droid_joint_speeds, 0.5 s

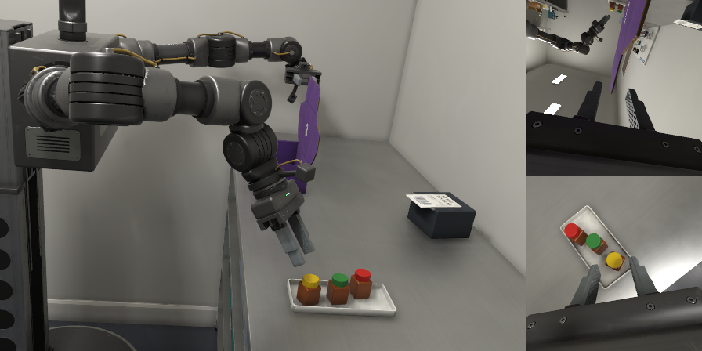R joints 129 64 -130 110 -69 -19 -20, 556 -526 100, 50 -28 -82, -48 -88 0, 44. L joints 97 28 -94 29 -65 94 31, 679 235 263, -4 -100 0, 100 -4 -2, 36. Torso joints 685. Base. Camera 356 -1336 543, 13 93 -35, 99 -10 11

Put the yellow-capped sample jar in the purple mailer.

[-0.19, 0.02, 0.13, -0.08, 0.04, -0.06, -0.09, 0.60, 0.00, 0.00, 0.00, -0.01, 0.01, 0.00, 0.01, 0.67, 0.001, 0.000, 0.000, 0.000]
